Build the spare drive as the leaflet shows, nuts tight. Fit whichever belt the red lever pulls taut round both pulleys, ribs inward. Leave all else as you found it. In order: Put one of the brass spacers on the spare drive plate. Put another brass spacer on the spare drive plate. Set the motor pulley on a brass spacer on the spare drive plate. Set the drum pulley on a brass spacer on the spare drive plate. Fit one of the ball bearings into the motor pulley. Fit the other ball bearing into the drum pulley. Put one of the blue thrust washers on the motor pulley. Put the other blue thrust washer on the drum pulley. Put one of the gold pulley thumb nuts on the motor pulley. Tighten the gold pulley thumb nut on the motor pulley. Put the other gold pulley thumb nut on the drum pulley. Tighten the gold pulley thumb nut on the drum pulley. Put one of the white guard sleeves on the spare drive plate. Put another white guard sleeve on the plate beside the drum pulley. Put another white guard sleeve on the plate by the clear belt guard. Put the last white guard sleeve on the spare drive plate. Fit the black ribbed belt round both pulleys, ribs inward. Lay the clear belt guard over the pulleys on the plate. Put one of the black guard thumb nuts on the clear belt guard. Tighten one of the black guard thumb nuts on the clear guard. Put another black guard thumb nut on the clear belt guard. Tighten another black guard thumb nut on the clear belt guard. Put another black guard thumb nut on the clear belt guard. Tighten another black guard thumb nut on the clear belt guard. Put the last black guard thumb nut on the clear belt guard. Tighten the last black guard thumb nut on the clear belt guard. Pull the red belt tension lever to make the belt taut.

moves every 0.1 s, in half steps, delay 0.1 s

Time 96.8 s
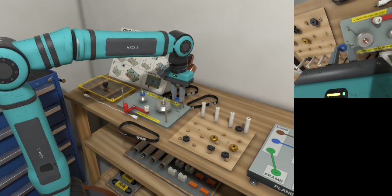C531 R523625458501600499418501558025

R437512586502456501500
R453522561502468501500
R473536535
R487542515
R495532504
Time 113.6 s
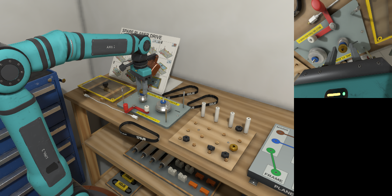C531 R489636492500600499427501569039

R498498499500348500500
R499498497500348500500
R499498497499348502500
R499498497499346502500
R500498500499346502500
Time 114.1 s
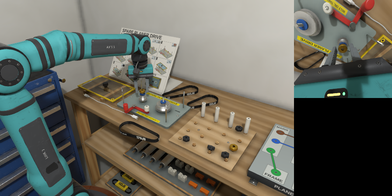C531 R489636492501600500401501484039

R500498500500346500500
R498496499500346500500
R498496499500346500500
R498496499500348500500
R498498499500348500500
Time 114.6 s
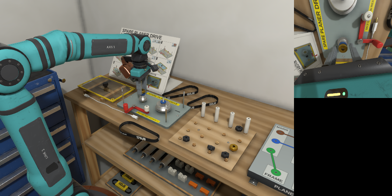C531 R489636492500600500473500404039

R498498499500348500500
R498498499500380500500
R498498499500424500500
hold
hold
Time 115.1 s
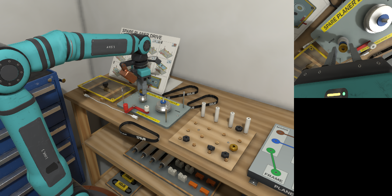C531 R489636493500600500552500415039

R499498497
hold
R499498497500500500461
R498498499500502500500
R498498499500508500500
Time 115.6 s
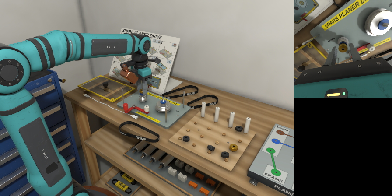C531 R489636492500600500554500416029

R498498499500540500500
R498498499500582500500
R498498499500622500500
R498498499500642500500
R498498499500650500500
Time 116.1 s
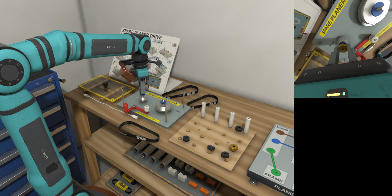C531 R489636492500600500504500400025

R498498499500652500500
R498498499500654500500
R498498499500654500500
R498498499500654500500
R498498499500652500500
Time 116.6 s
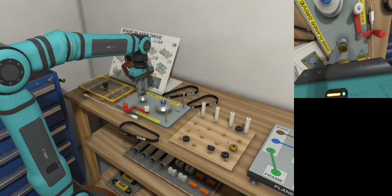C531 R489636492500600500417500444025

R498498499500652500500
R498498499500654500500
R498498499500654500500
R498498499500654500500
R498498499501654498500
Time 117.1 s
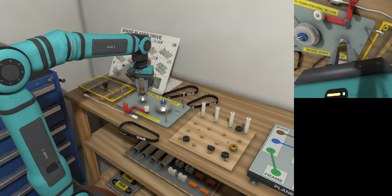C531 R489636492500600500409500543025

R497498498501654498500
R497498498501654498500
R497498498500652500500
R497498498500652500500
R497498498500652500500
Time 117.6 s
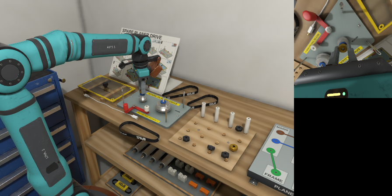C531 R489636492500600500490500599025

R498498499500654500500
R498498499500654500500
R498500499500654500500
R498500499500654500500
R498500499500654500500
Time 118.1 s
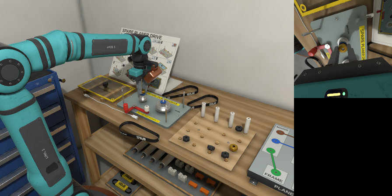C531 R489636492500600500573500568025

R498500499500654500500
R498500499500652500500
R498500499500632500500
R498498499500590500500
hold
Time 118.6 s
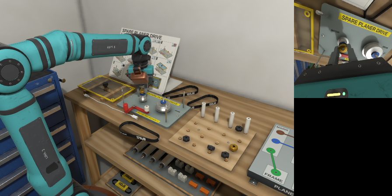C531 R489636492500600500597500476025

hold
hold
hold
hold
R498498499500496500514
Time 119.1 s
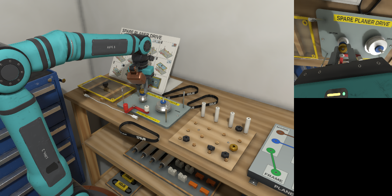C531 R489636492500600500593500464025

R498498499500486500500
R498498499500448500500
R498498499500404500500
R498498499500370500500
R498498499500354500500
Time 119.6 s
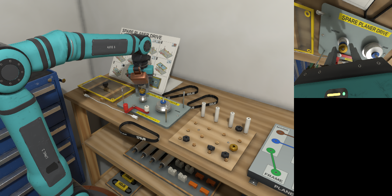C531 R489636492500600500600500493039

R498498499501350498500
R498498499501348498500
R498498499500346500500
R498498499500346500500
R498498499500346500500
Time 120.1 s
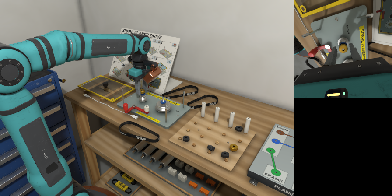C531 R489636492500600500550500586039

R499498497500346500500
R499498497500346500500
R499498497500348500500
R498498499500348500500
R498498499500348500500
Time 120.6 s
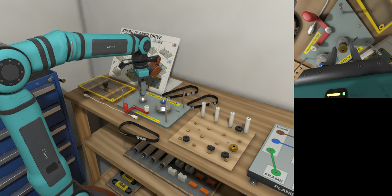C531 R489636492500600499452501588039

R498498499500346500500
R498498499500346500500
R499498497500346500500
R499498497500346500500
R499498497499348502500
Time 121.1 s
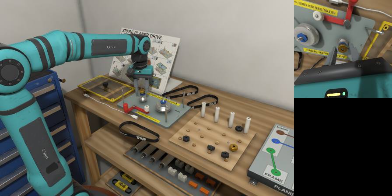C531 R489636492501600500400501504039

R500498500499348502500
R500498500499348502500
R500498500500346500500
R498496499500346500500
R498496499500346500500
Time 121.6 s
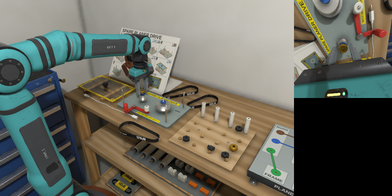C531 R489636492500600500437500423039

R498498499500346500500
R498498499499348502500
R499498497500348500500
R499498497500380500500
R499498497500424500500
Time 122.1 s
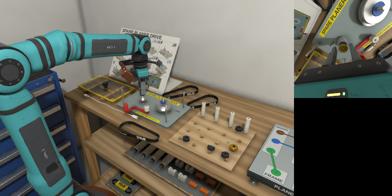C531 R489636492500600500533500406039

hold
R498498499
hold
hold
R498498499500504500461
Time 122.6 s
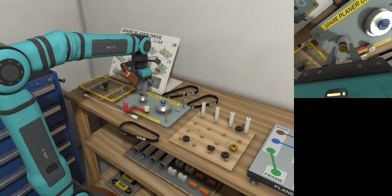C531 R489636492500600500554500416039

R498498499500514500500
R498498499500552500500
R498498499500596500500
R498498499500630500500
R498498499500646500500
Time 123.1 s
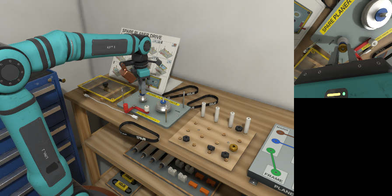C531 R489636492500600500527500404025

R498498499500650500500
R498498499500652500500
R498498499500654500500
R498498499500654500500
R498498499500654500500
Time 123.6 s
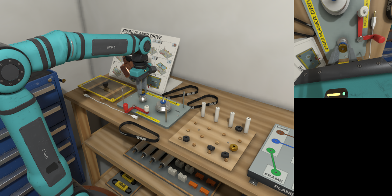C531 R489636492500600500426500433025

R498498499500654500500
R498498499500654500500
R498498499500654500500
R498498499500652500500
R498498499500652500500
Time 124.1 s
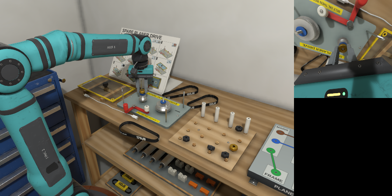C531 R489636492500600500402500519025

R498498499500652500500
R497498498500654500500
R497498498500654500500
R497498498500654500500
R497498498500654500500
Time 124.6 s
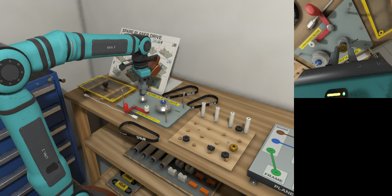C531 R489636492500600500476500597025

R497498498500654500500
R498498499500654500500
R498498499500652500500
R498498499500652500500
R498498499500652500500
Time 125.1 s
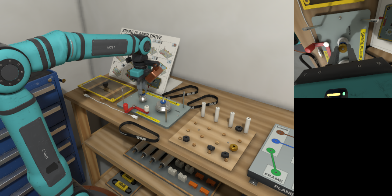C531 R489636492500600500570500571025

R498498499500654500500
R498498499500654500500
R498498499500652500500
R498498499500620500500
R498498499500576500500
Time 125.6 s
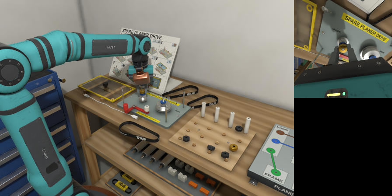C531 R489636492500600500599500487025

hold
hold
hold
hold
R498498499500496500514
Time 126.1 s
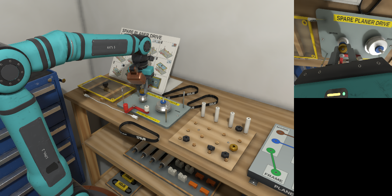C531 R489636492500600500593500464025

R498498499500486500500
R498498499500448500500
R498498499500406500500
R498498499500370500500
R498498499500354500500
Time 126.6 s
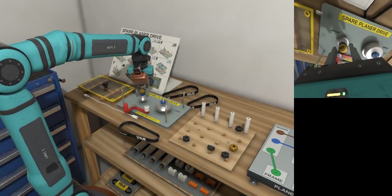C531 R489636492500600500600500493039

R498498499500348500500
R498498499500348500500
R498498499500348500500
R498498499500348500500
R499498497500346500500
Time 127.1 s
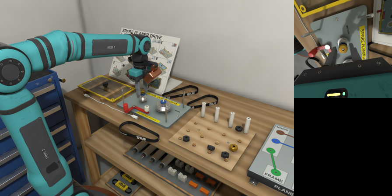C531 R489636492500600499559501581039

R499498497500346500500
R499498497500346500500
R498498499502346501500
R498498499502346501500
R498498499502348501500
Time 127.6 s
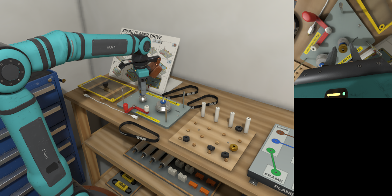C531 R489637492500600499461501592039

R498496499500348500500
R498496499500348500500
R498498499500346500500
R499498497500346500500
R499498497500346500500
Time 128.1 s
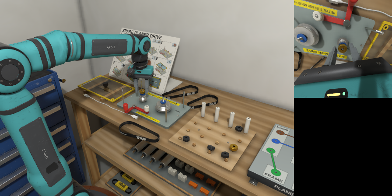C531 R489636492500600500401500514039

R499498497500346500500
R500498500500348500500
R500498500500348500500
R500498500500348500500
R498498499499346502500
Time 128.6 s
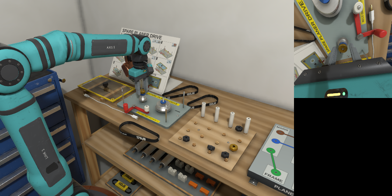C531 R489636492501600500445500417039

R498498499499346502500
R498498499500346500500
R499498497500348500500
R499498497500380500500
R499498497498424499500
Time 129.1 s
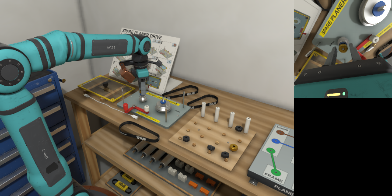C531 R489636492500600500541500409039

hold
hold
hold
hold
R498498499500504500461
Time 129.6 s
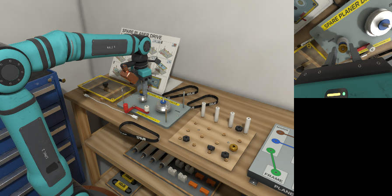C531 R489636492500600499554499416039

R498498499500514500500
R498498499502554501500
R498498499502596501500
R498498499500630500500
R498498499500646500500
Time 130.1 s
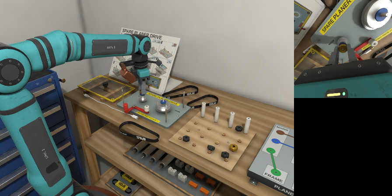C531 R489636492500600500527500404025

R498498499501650498500
R498498499501652498500
R498498499501652498500
R498498499501654498500
R498498499501654498500
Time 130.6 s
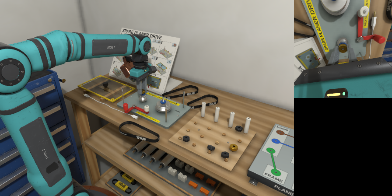C531 R489637492500600499426500433025

R498498499501654498500
R498498499501654498500
R498498499501654498500
R498498499501654498500
R498498499501652498500
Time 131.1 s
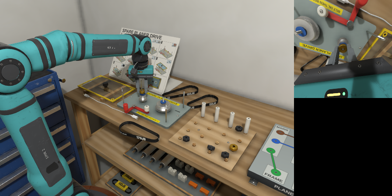C531 R489637492500600500402500519025

R498498499501652498500
R498498499500652500500
R498498499500654500500
R498498499500654500500
R498498499500654500500
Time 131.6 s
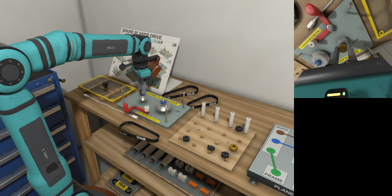C531 R489637492500600500466500594025

R498498499500654500500
R498498499500654500500
R498498499500654500500
R498498499500654500500
R498498499500652500500
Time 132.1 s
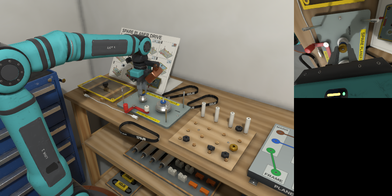C531 R489637492500600500563500578025

R498498499500652500500
R498498499500652500500
R498498499500652500500
R498498499500622500500
R498498499500576500500
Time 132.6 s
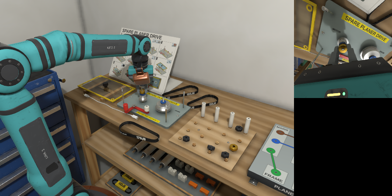C531 R489637492500600500598500479025

hold
R498498499500512500500
hold
hold
hold
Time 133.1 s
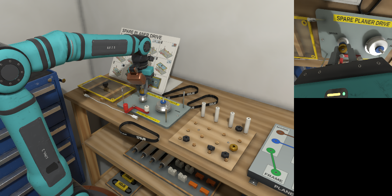C531 R489637492500600500593500464025

R498498499500496500514
R498498499500484500500
R498498499500446500500
R498498499500406500500
R498498499500372500500
